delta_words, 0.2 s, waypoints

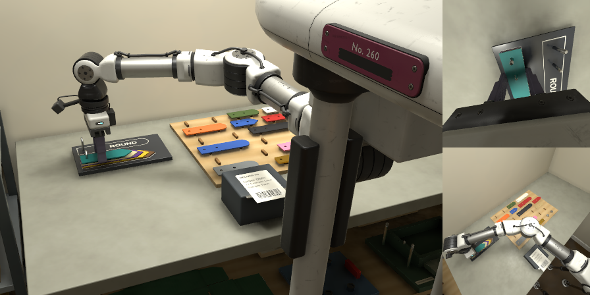R -301 581 1102, 1 100 -1, -37 1 93, 39. Base. Camera 620, 0 45 89, 100 -1 0

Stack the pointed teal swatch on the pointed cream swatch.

R right 0 tipaway 0 open 11 B500500500
